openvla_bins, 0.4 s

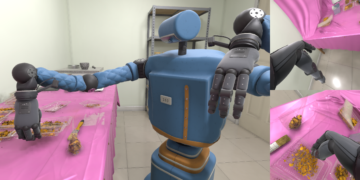R -354 161 571, -14 81 57, 27 59 -76, 0, tips 17 38 123, 24 51 125, 6 50 123, -13 48 121. L 215 31 382, -1 98 22, 64 -16 75, 96, tips 17 13 122, 29 -106 123, 6 -107 125, -18 -107 121. Camera 335, 1 -98 -22

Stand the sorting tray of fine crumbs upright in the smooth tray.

128 120 126 128 128 128 0 128 128 128 128 128 128 128 128 128 128 128 128 128 128 128 128 128 128 255 128 128 128 128 128 128 128 128 128 128 128 128
